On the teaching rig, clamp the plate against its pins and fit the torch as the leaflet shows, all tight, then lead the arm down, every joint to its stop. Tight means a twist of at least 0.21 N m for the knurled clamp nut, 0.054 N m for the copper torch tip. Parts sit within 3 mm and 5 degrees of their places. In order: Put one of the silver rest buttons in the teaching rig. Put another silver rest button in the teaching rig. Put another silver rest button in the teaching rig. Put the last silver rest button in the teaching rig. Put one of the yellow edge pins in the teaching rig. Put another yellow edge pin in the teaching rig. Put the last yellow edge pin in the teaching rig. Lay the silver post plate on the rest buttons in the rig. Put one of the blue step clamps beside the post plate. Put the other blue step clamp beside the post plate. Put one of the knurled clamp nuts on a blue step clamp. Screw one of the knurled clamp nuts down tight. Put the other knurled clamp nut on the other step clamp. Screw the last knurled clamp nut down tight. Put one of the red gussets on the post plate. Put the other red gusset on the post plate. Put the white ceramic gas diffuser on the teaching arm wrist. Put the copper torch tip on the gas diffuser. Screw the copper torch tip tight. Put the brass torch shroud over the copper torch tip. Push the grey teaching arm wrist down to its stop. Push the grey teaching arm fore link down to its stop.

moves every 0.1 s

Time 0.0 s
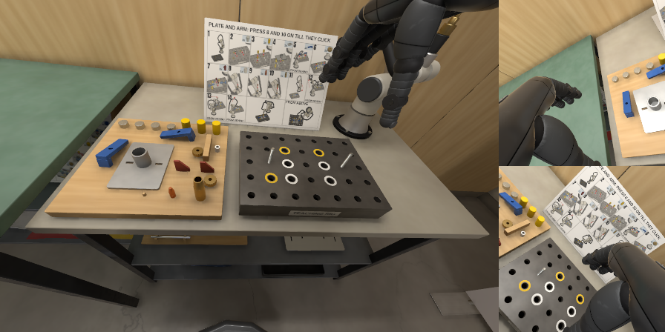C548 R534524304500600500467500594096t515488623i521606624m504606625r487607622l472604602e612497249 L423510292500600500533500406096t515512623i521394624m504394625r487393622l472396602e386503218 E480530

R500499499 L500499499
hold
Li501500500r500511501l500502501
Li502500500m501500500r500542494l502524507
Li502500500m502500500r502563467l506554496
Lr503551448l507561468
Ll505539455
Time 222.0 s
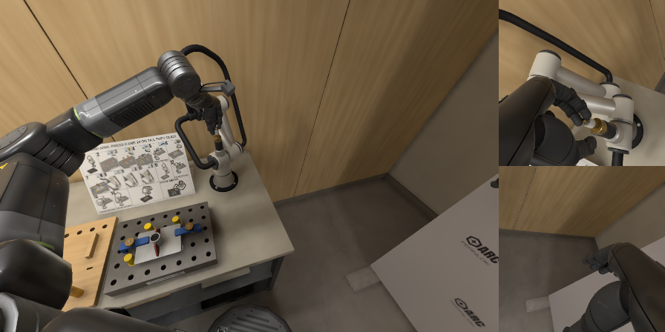C544 R617569291500600500537500593096t515488623i521606624m504606625r487607622l472604602e627536193 L467579374499600501480500402023t515472624i523434625m506434627r490460566l479460559e397554311 E512544

L488466492499494500500
L473468478500486499500m500503497
L458482465500480500500i500501500m500506496e473489479
L450498459500479500500e463497470
L448509458499482500500e461501464
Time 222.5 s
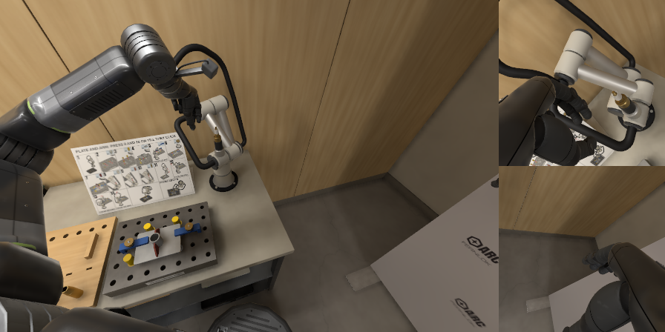C544 R617568290500600500537500593096t515488623i521606624m504606625r487607622l472604602e627537193 L452569362500600501504501400023t515472624i524435625m506433626r490460566l479460559e387549303 E512544

L450520459499489500500m500501499
L452527461499495500500
L454531462
L454532462
L455532462
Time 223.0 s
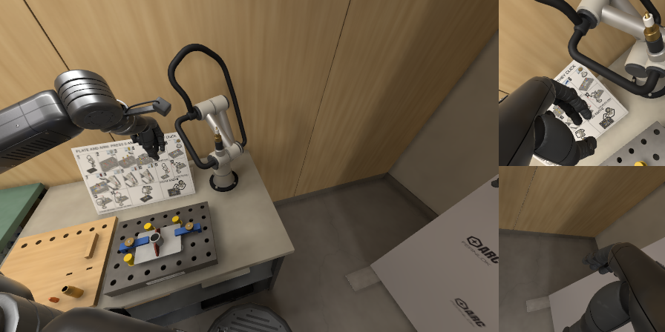C544 R617568290500600500537500593096t515488623i521606624m504606625r487607622l472604602e628537193 L429582342500600500515500401022t515472624i524435625m506434625r490460566l479460559e368553275 E512544

L455532463
L455532463
L456532463e493489422
L456532463
L456532464
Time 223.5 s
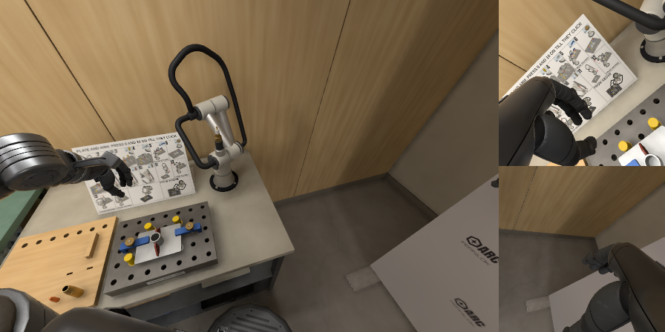C544 R617568291500600500537500593096t515488623i521606624m504606625r487607622l472604602e628537193 L408597325500600500514500401022t515472624i524435625m506434625r490460566l479460559e361548236 E512544

L454532464
L455531464e517488441
L455531464e519490449
L456532464e519489458
L456532464e518486468
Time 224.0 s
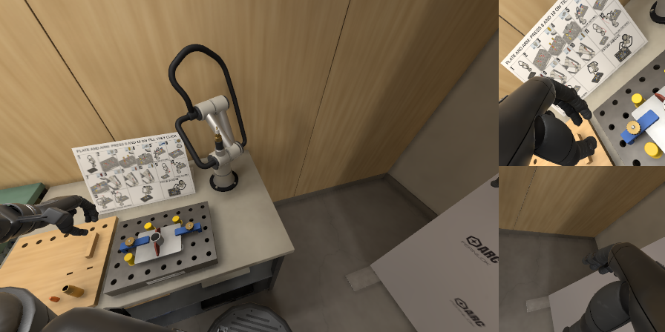C544 R618568291500600500537500593096t515488623i521606624m504606625r487607622l472604602e628537194 L383615304500600500514500401022t515472624i524435625m506434625r490460566l479460559e369542208 E512544

L455532464e515484477
L455532464e511482487
L457531465
L461528469e501481507
L465523473e502507493
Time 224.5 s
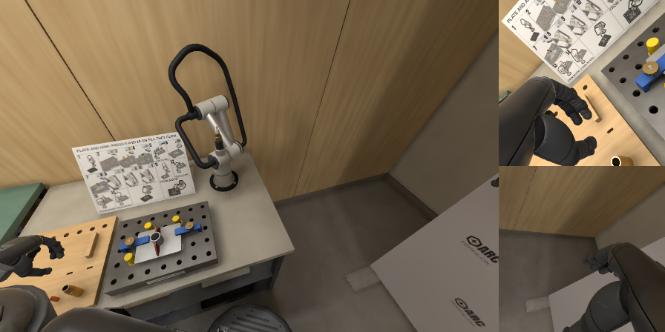C544 R618568291500600500537500593096t515488623i521606624m504606625r487607622l472604602e628537194 L361631286500600500515500401022t515472624i524435625m506434625r490460566l479460559e373532204 E512544

L468522476e506532476
L469531475500500500500e509551470
L471542475
L481545483
L492541493
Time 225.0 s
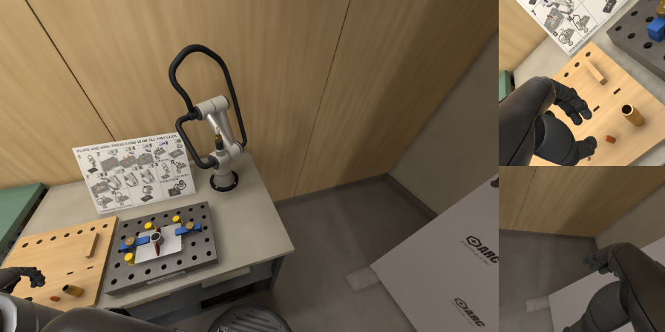C544 R618568291500600500537500593096t515488623i521606624m504606625r487607622l472604602e628537194 L347646275501600500515500401022t515472624i524435625m506434625r490460566l479460559e376556194 E512544

L499531500
L500520502
L501509501
hold
hold
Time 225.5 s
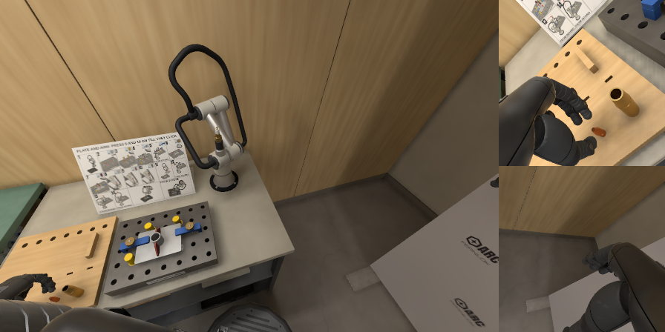C544 R618568291500600500537500593096t515488623i521606624m504606625r487607622l472604602e628537194 L346658273500600500515500401022t515472624i524435625m506434625r490460566l479460559e376563196 E512544

hold
hold
hold
hold
L500499502
hold
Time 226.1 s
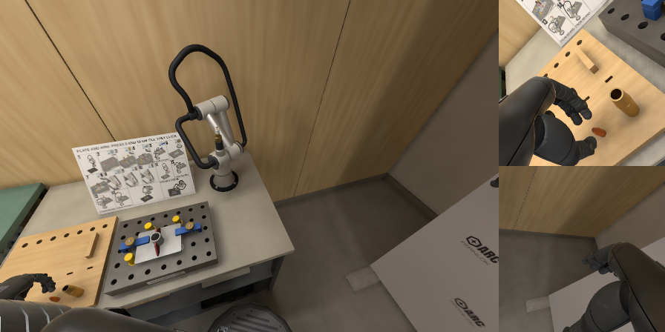C544 R618568291500600500537500593096t515488623i521606624m504606625r487607622l472604602e628537194 L346658274500600500515500401022t515472624i524435625m506434625r490460566l479460559e376563196 E512544

hold
hold
L502504500
L503510500
L503517500
L502521500
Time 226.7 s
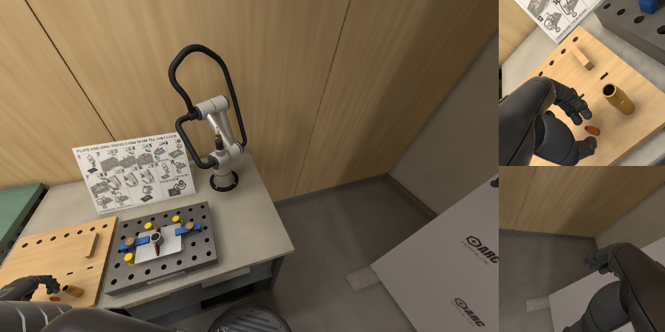C544 R618568291500600500537500593096t515488623i521606624m504606625r487607622l472604602e628537194 L347663273500600500515500401022t515472624i524435625m506434625r490460566l479460559e376566196 E512544

L501518500
L500511501
L500504501
hold
hold
Lt500498500i500502500m500502500
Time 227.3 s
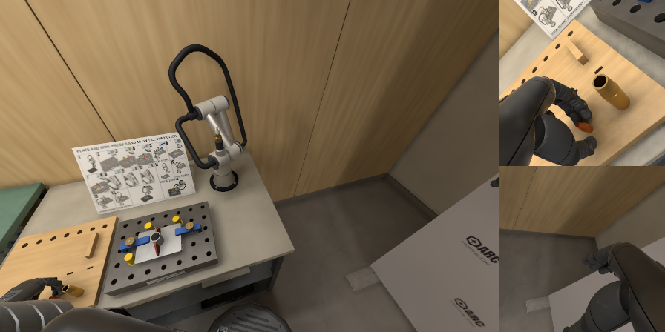C544 R618568291500600500537500593096t515488623i521606624m504606625r487607622l472604602e628537194 L347667273500600500515500401022t515472624i524435625m506434625r490460566l479460559e377570197 E512544

Lt500496500i500505500m500504500
Lm500504500
Lt500496500i500505500m500504500
Lt500497500i500505500m500504500
Lt500497500i500505500m500504500
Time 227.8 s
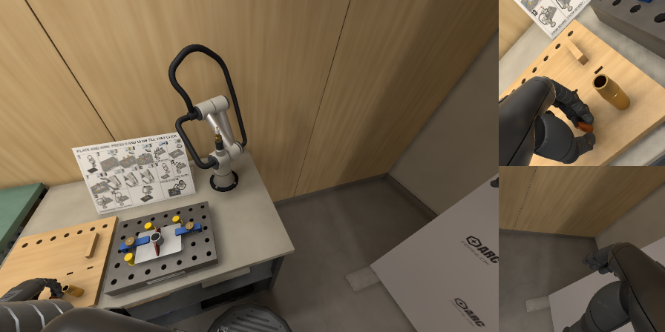C544 R618568291500600500537500593096t515488623i521606624m504606625r487607622l472604602e628537194 L347667273500600500515500401011t515467624i524442625m506440625r490460566l479460559e377570197 E512544

Lt500497500i500505500m500504500
Lt500496500i500506500m500505500
Li499500500m500499500
Lt500499500i499502499m500501499
Lt500495498i499503498m500503498r500500499
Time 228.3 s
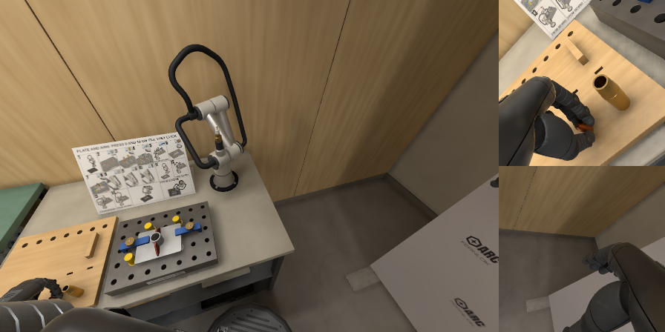C544 R618568291500600500537500593096t515488623i521606624m504606625r487607622l472604602e628537194 L347667273500600500515500401005t515464624i524445626m506442625r490460566l479460559e376570197 E512544

Lt501492497i499507498m500506498r500500497l500500498
L500499501t501494498i499505499l501500497
L501494501r500500497
L501488500t500494498r500500497l501499498
L501477500t500493498i498505498r500500497l500500498
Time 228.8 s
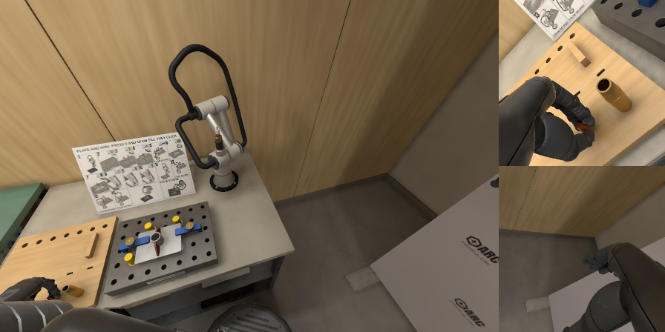C544 R618568291500600500537500593096t515488623i521606624m504606625r487607622l472604602e628537194 L347664273500600500515500401003t515464624i524446626m507444625r491460561l479460556e376568197 E512544

L501465501t500492498r500500497l500500498
L504450505500499500500i499505498r500500497l500500498
L508443508500498500500t501491497l500499498
L512454512500497500500t501489497i499505498m499505498r499499498l500499498
L515470514500496500500t501489496l500499498
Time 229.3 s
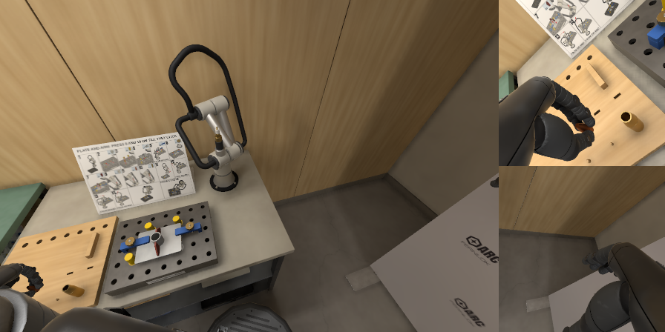C544 R618568291500600500537500593096t515488623i521606624m504606625r487607622l472604602e628537194 L350642276500600500518500402002t515463624i524447625m506444625r490460558l479459552e375547196 E512544

L517480515500496500500i498505498r500499499e493460522
L517482516500496500500m500506497r500499499l500499499e497473515
L520481518500496499500
L530477526501494499500
L540471534501491499500i499506498r500499499
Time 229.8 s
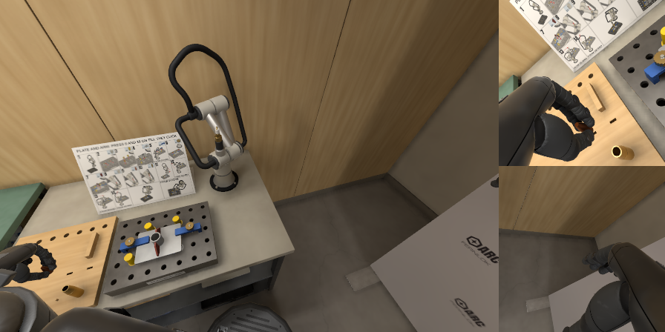C544 R618568291500600500537500593096t515488623i521606624m504606625r487607622l472604602e628537194 L362632286500600500526500403002t515462624i524447625m506444625r490459557l478458551e375540198 E512544

L545467540500489500500
L546466542499488501500e487534515
L547466543500488501500e481528534
L547467542500488500500e475518549
L548468542500488499500e473512566
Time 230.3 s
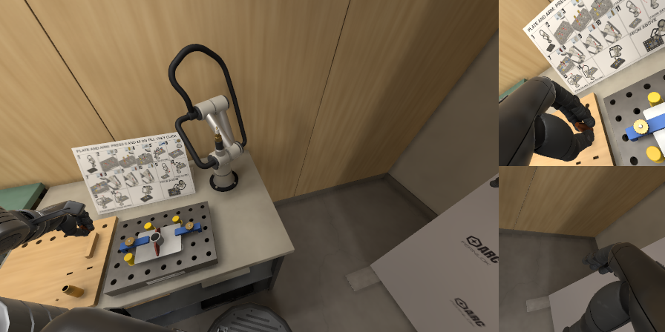C544 R618568291500600500537500593096t515488623i521606624m504606625r487607622l472604602e628537194 L385615306500600500545500411002t515463624i524447625m506444625r490458556l478458551e368556208 E512544

L548466542500488500500
L548466542500488500500
L548467542499488500500
L547468541499488500500
L548467542499488500500
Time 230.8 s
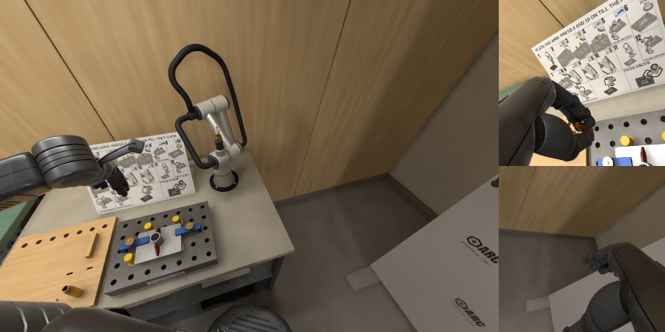C544 R618568291500600500537500593096t515488623i521606624m504606625r487607622l472604602e628537193 L409598327500600500563500422002t515463624i524447625m506444625r490458556l478458551e361554254 E512544

L549466542500488500500
L549466541500489500500e536475581
L549466541500489500500
L548467542500489500500e549465562
L549468541500489500500e554456551
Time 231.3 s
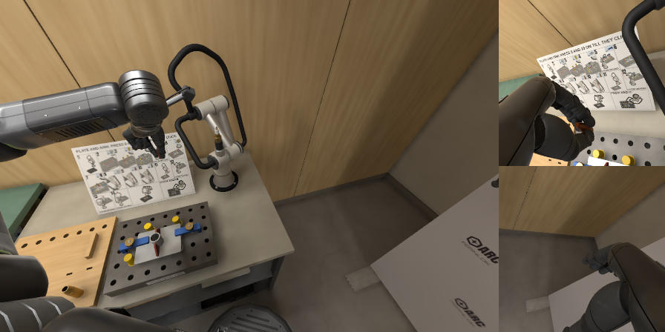C544 R617568290500600500537500593096t515488623i521606624m504606625r487607622l472604602e628537193 L434581347500600500577500437002t515463624i524447625m506444625r490458556l478458551e380542294 E512544

L548467541500488500500e560449541
L549471542500481500500e569447534
L549477543500474500500e583450530
L544486539501469501500e585463523
L538493533501467501500e583479518
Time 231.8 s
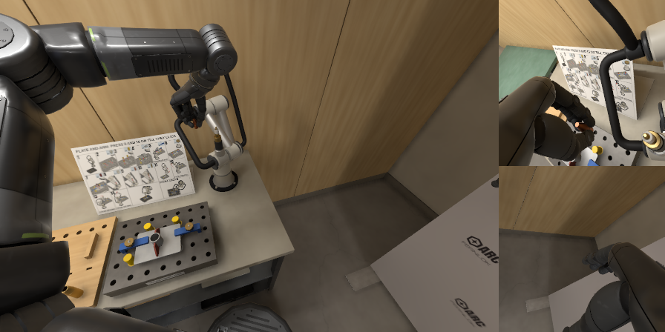C544 R617568290500600500537500593096t515488623i521606624m504606625r487607622l472604602e627537193 L457570368499600499596500473002t515463624i524447625m506444625r490458556l478458551e416518311 E512544

L532498529501467500500e577498516
L527503526502470500500e569514515
L522509521501474500500e560526513
L513512512501484500500e537521508
L504512504
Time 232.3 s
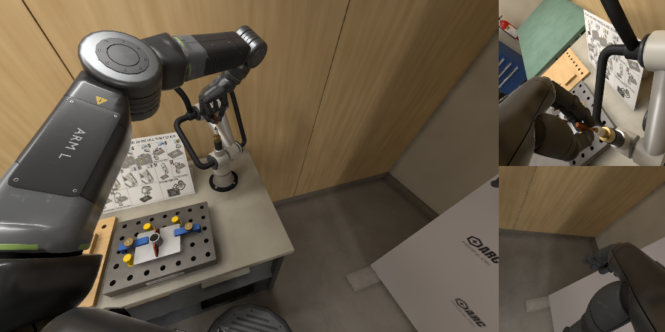C544 R617569290500600500537500593096t515488623i521606624m504606625r487607622l472604602e627537193 L469574378499600500599501515002t515463624i524447625m506444625r490458556l478458551e448524318 E512544

L498507500t500490497r499499500
hold
L498499499
hold
hold
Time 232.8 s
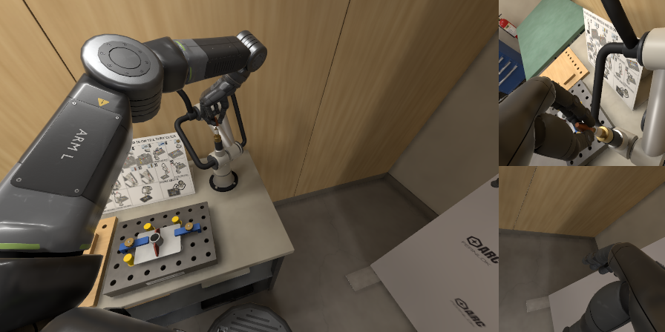C544 R617569290500600500537500593096t515488623i521606624m504606625r487607622l472604602e627537193 L469575378499600500599501515002t515463624i524447625m506444625r489457556l478458551e448525318 E512544

hold
hold
L497499498
hold
L497499498
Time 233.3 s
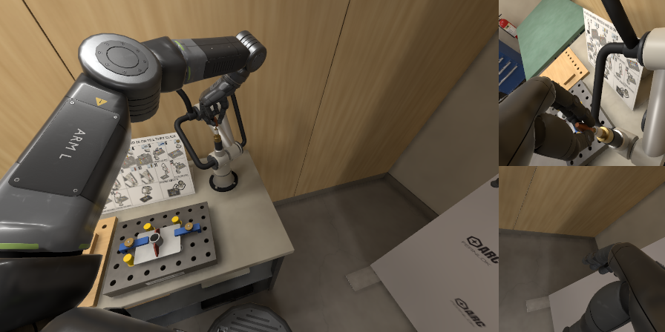C544 R617569290500600500537500593096t515488623i521606624m504606625r487607622l472604602e627537193 L469575378499600500599501515002t515463624i524447625m506444625r489457556l478458551e448524318 E512544

hold
hold
hold
L498499499500500502500
L498500499500500505500
L498502499
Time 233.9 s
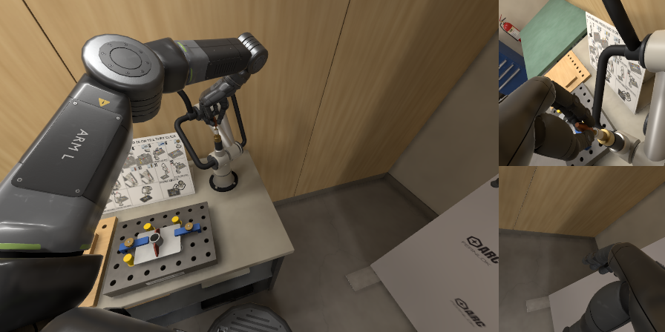C544 R617569290500600500537500593096t515488623i521606624m504606625r487607622l472604602e627537193 L468576377495600500599505515002t515463624i524447625m506444625r489457556l478458551e449525318 E512544

L499503499
L499503499
L499503499
L498503499
L498503499500501500500
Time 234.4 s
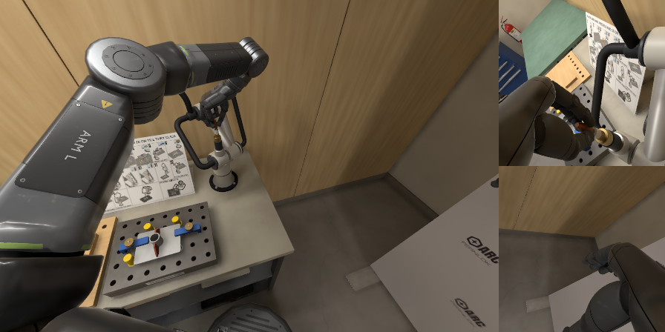C544 R617569290500600500537500593096t515488623i521606624m504606625r487607622l472604602e627537193 L468577377495600500599505515002t515463624i524447625m506444625r489457556l478458551e449526318 E512544

L499502499500507500500
L499500499500517500500
L499500499500534500500e470480492
L498500498500549499500
L498500498500558499500
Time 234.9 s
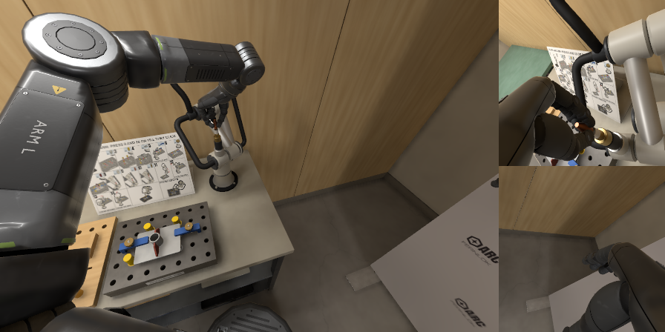C544 R617569290500600500537500593096t515488623i521606624m504606625r487607622l472604602e627537193 L468578377496600503592505462002t515463624i524448625m506444625r489457556l478458551e437519316 E512544

L498500498500560499500e442485483
L498500498500559500500
L498500498500559500500
L498500498500559499500e441513481
L498500499501558499500
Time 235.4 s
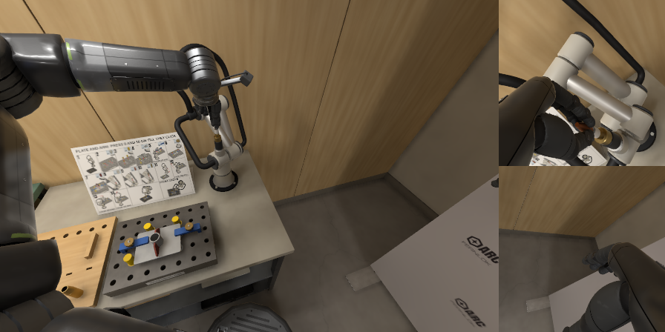C544 R617568290500600500537500593096t515488623i521606624m504606625r487607622l472604602e627537193 L468578377500600505514505401002t515462624i524447626m506444625r489457556l478458551e408518307 E512544

L498500499501553499500
L498500499500548499500e468522489
L498500500500544499500t499491497i498505498
L499500500500542499500
L499500500500541499500e492530505
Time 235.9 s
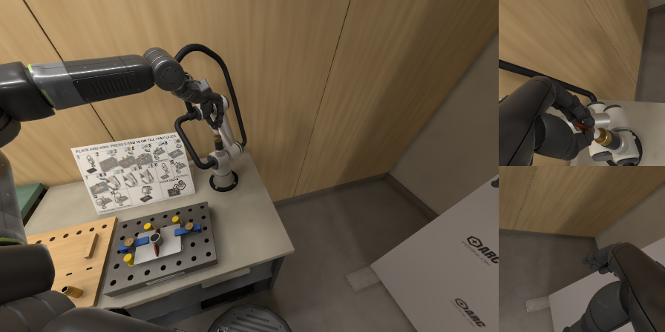C544 R617568290500600500537500593096t515488623i521606624m504606625r487607622l472604602e628537193 L468578376505600503438506422002t515462624i524447625m506443625r489457556l478458551e393529303 E512544

L499500500500542499500e500538512
L499500500500544499500e509542517
L499500500501547500500e521536522
L499500501501551500500
L499500501500553500500
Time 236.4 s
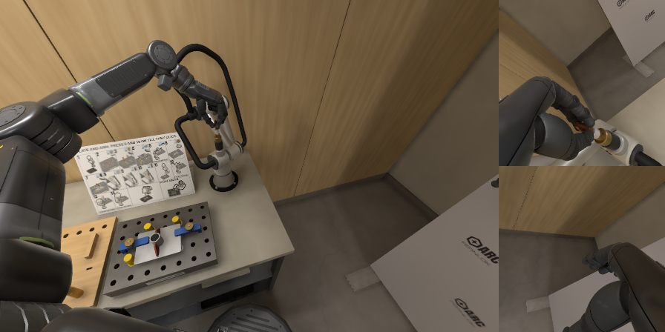C544 R617568290500600500537500593096t515488623i521606624m504606625r487607622l472604602e628537193 L468578377506600499401506492002t515462624i524447625m506444625r489457556l478458551e401546312 E512544

L499500500500547500500
L500500500500537500500
L500500500501531500500e549490515
L499500500501529501500
L499499500501521501500
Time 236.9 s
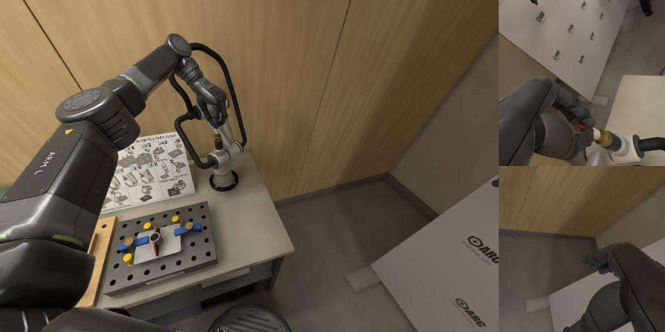C544 R617568290500600500537500593096t515488623i521606624m504606625r487607622l472604602e628537193 L468577377506600496414508551002t515463624i523448625m506444625r489457556l478458551e427543321 E512544

L500499499500510502500
hold
hold
hold
L499500500501498501500t500493498i500502499m500503499
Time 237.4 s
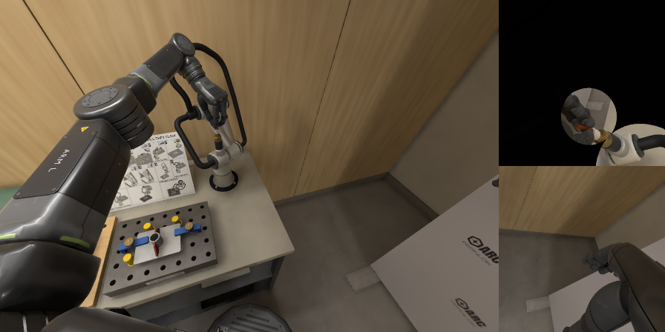C544 R617568290500600500537500593096t515488623i521606624m504606625r487607622l472604602e628537193 L468577377506600495417507555002t515463624i523448625m506444625r489457556l478458551e434542322 E512544

L499500500501495501500t500498500i500501500m500501500
L499499500501487501500t500501500i500499500m500499500
L498500500500478502500t500501500i500498500m500499500
L498499499501468503500t500502500i500497500m500498500
L499499498502461504500t500502500i500497500m500497500e441499479
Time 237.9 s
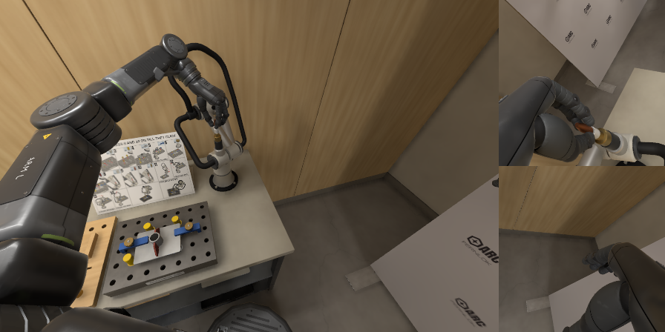C544 R617568290500600500537500593096t515488623i521606624m504606625r487607622l472604602e627537193 L468578377503600497403504523007t515466624i524445625m506442625r489457556l478458551e417544319 E512544

L499498498502455505500t500505500i500493500m500494500r500501502l500501501
L500498498500451506500t500503500i499491500l501502503
L501499499499448507500i500494500m500497500r500502506l501502506e471480480
L502498500498448506500r500501504l500501504
L501498500497449506500
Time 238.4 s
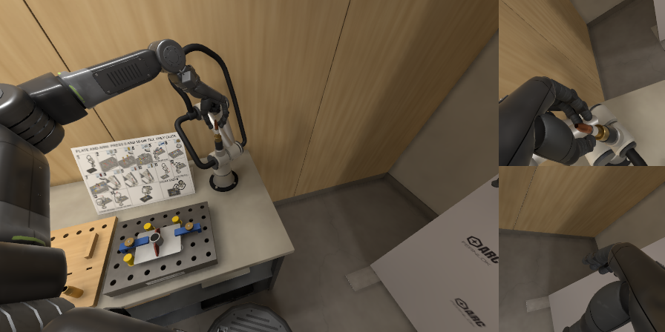C544 R617568290500600500537500593096t515488623i521606624m504606625r487607622l472604602e628537193 L468578376494600494419492441017t515469624i524437625m506437625r490459562l478460556e399538310 E512544

L501499501495447505500r500500502l500500502e504474495
L501499502494445504500
L500499502493443503500r500500502
L499499502492442502500r500500502l501500501e527479507
L498499502492441501500r500500502l501500501
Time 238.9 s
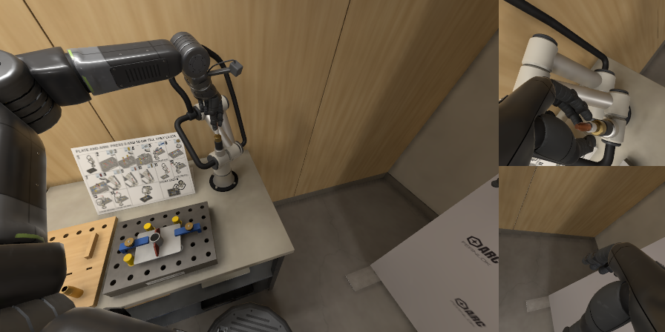C544 R617568290500600500537500593096t515488623i521606624m504606625r487607622l472604602e627537193 L468578376502598479503478402017t515469624i524437625m506437625r490459564l478460558e406526310 E512544

L497499502492441499500
L497500501492442497500l500501501e530492509
L496500500492441496500r500501501
L496499499495441496500
L497499498497441497500e523497506
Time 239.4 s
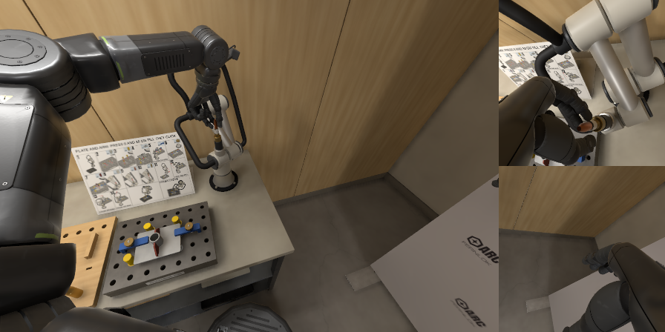C544 R617568290500600500537500593096t515488623i521606624m504606625r487607622l472604602e627537193 L468578377530594484582466454017t515469624i524437625m506437625r490460566l478461560e419522314 E512544

L498499497499441499500e524494504
L498499497500442500500
L499500497500442500500e521501505
L499500497500443500500
L499499498500457500500
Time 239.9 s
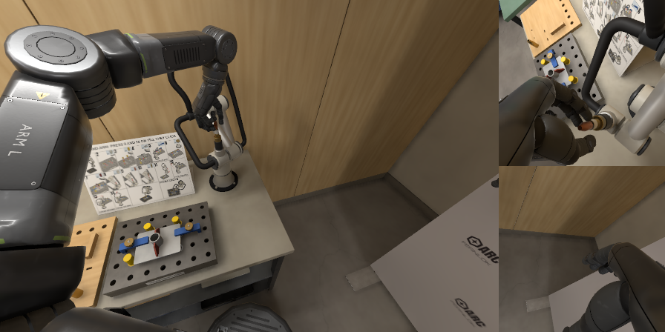C544 R617568290500600500537500593096t515488623i521606624m504606625r487607622l472604602e627537193 L468578377531594515586465537017t515469624i524437625m506437625r490460566l478461560e430522316 E512544

L498500499499480500500
hold
hold
hold
L499498500501502500500t500496500i500504500m500503500
L499498500501504500500t500495500i500505500m500504500
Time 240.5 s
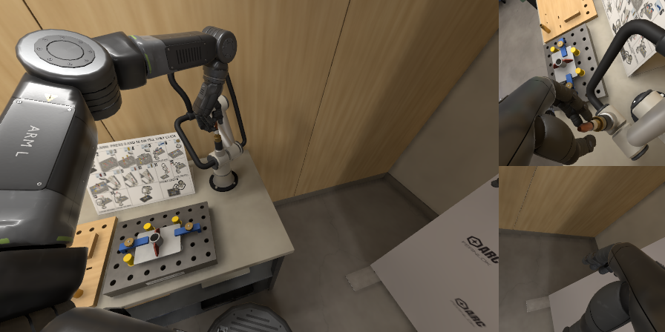C544 R617568290500600500537500593096t515488623i521606624m504606625r487607622l472604602e627537193 L468578377528594519579466552016t515469624i524438625m506437625r490460566l478461560e431523317 E512544

L498498500501505500500t500495500i500505500m500504500
L498499500500507499500t500495500m500504500
L498499500500511499500t500495500i499500500m501500500
L498500500500519500500t500497500
L498500501500535501500t501495498i499504499m500503499r500500499e491495496
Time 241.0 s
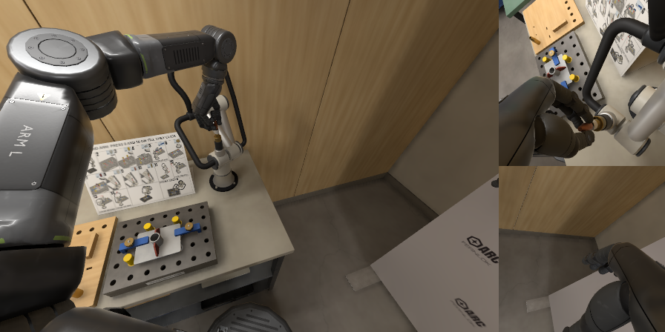C544 R617568290500600500537500593096t515488623i521606624m504606625r487607622l472604602e627537193 L468577377532594514586465536008t515463625i524440626m506440625r490460566l478461560e429522317 E512544

L499500502500549500500t501490496i499508498m499506498r500500497l501499498
L499499503500557500500t501486495i499510497m499507497l501499497
L500499503500560500500t500487495r500500497e480498494
L500499502501560500500t500491497i499506498m500504498r500500497l501500497
L501499502501560500500r500500497
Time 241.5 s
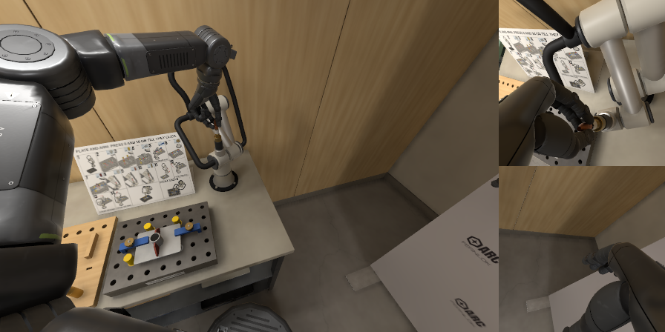C544 R617568290500600500537500593096t515488623i521606624m504606625r487607622l472604602e627537193 L468578377529594482580466450004t516461624i524443625m505442625r490460562l479460556e421521314 E512544

L501499502500559500500t499492497r500500497l500500498e481506496
L502499501500560500500r500499497l500500498
L502499500500560500500
L502499500501560500500r500499498l500499498e487512500
L502499499500559500500
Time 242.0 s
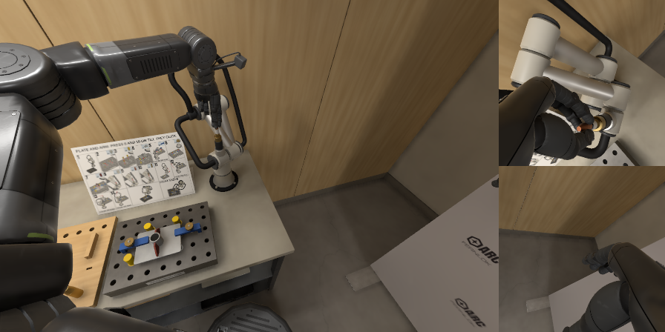C544 R617568290500600500537500593096t515488623i521606624m504606625r487607622l472604602e628537193 L468578377499594466498466406004t515462624i524443625m505442625r490459558l479460553e413526313 E512544

L502499498500560500500
L502499498500559500500t499489496i498506498m501505498r500499498l500499499e501513505
L502499497500559500500t499490497i499505498m501504498
L501499497500560500500t499489496i499506498m501505498r500499499l500499499
L501499496500561500500t499488496r500498499e514511508
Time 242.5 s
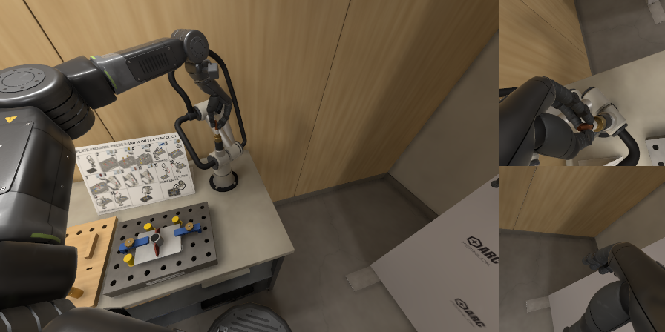C544 R617569290500600500537500593096t515488623i521606624m504606625r487607622l472604602e628537193 L468578377470594485418466454004t515462624i524443625m506442625r490458556l478459551e414533316 E512544

L500499496499560500500t499487496i498507498e519507508
L500499495499560500500t499487495e522505508
L499499495500560501500m500506497e523504508
L498499496500560501500e524505507
L497499496500560501500e524503507
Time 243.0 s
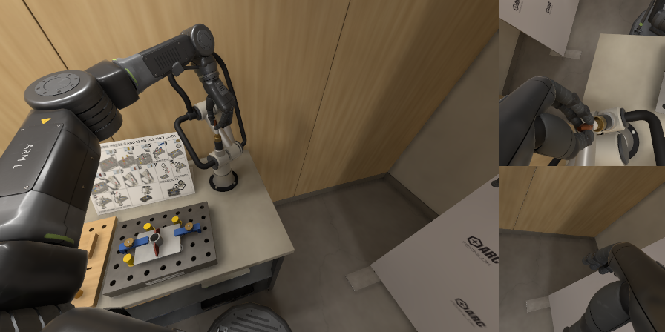C544 R617568290500600500537500593096t515488623i521606624m504606625r487607622l472604602e627537193 L468578377471594519419465548004t515462624i524444626m506442625r490457556l478458551e424536319 E512544

L496499497500560501500e521499504
L496499498500559501500
L496498498500555502500
L497498499500537501500t499491497i499505498m500504499
L498499499500516501500t499489497
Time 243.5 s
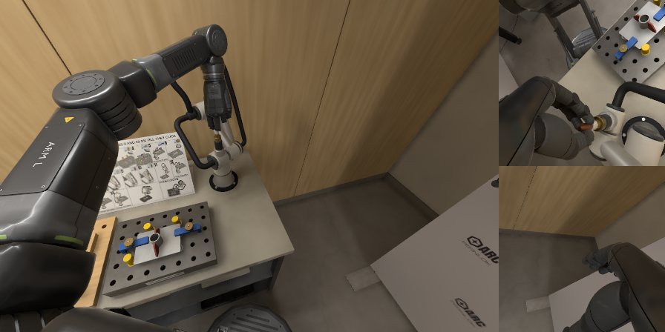C544 R617568290500600500537500593096t515488623i521606624m504606625r487607622l472604602e627537193 L468578377497594535491465593004t515462624i524443626m506442625r490457556l478458551e431536321 E512544

L498499499t499490497
Lt499491497
hold
L498499499500498500500t500495498i499502499m500502499
L498499499500497500500t500499500i500500501m501500500
